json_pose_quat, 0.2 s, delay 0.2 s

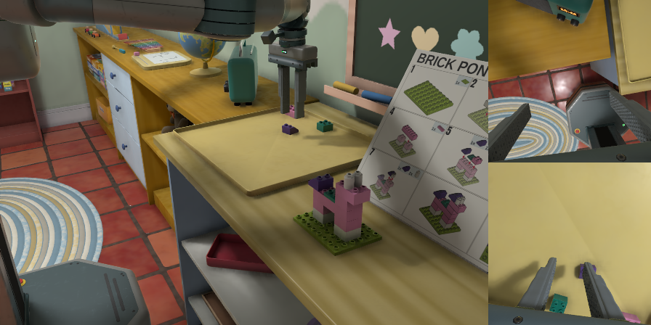R 688 -246 81, -1 0 -100, -20 98 0, 43. L 489 184 317, 0 0 -100, 0 -100 0, 128. Base. Camera 133 -1222 442, 36 84 -41, 91 -41 -5
{"right": {"position": [0.688, -0.246, 0.081], "rotation": [0.003, 0.101, -0.995, 0.000], "gripper": 0.043}, "left": {"position": [0.489, 0.184, 0.317], "rotation": [0.000, -1.000, 0.000, 0.001], "gripper": 0.128}, "base": [0.000, 0.000, 0.000]}

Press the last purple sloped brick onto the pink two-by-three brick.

{"right": {"position": [0.705, -0.199, 0.054], "rotation": [-0.001, 0.119, -0.993, 0.000]}, "left": {"position": [0.489, 0.185, 0.317]}}
